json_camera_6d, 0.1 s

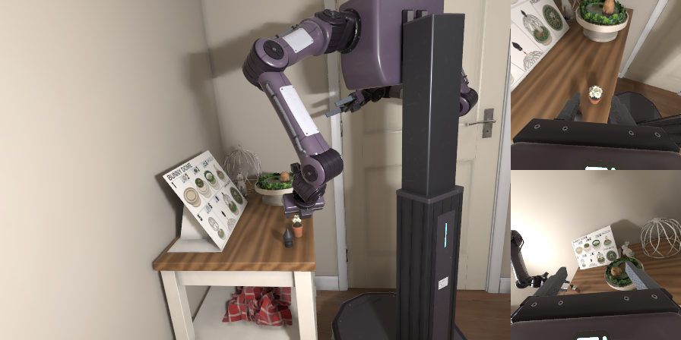R 340 -265 1192, -91 39 -14, -7 18 98, 110. L 135 135 856, 2 46 89, 99 -13 5, 58. Base. Camera 448, -12 -96 -24
{"right": {"position": [0.340, -0.265, 1.192], "rotation": [-0.405, -0.904, 0.136, -0.072, 0.180, 0.981], "gripper": 0.110}, "left": {"position": [0.135, 0.135, 0.856], "rotation": [-0.136, -0.877, 0.461, 0.991, -0.128, 0.048], "gripper": 0.058}, "base": [0.000, 0.000, 0.000]}

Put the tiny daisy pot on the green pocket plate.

{"right": {"position": [0.340, -0.265, 1.192], "rotation": [-0.405, -0.904, 0.136, -0.072, 0.180, 0.981], "gripper": 0.110}, "left": {"position": [0.136, 0.144, 0.866], "rotation": [-0.136, -0.877, 0.461, 0.991, -0.128, 0.048], "gripper": 0.058}, "base": [0.000, 0.000, 0.000]}
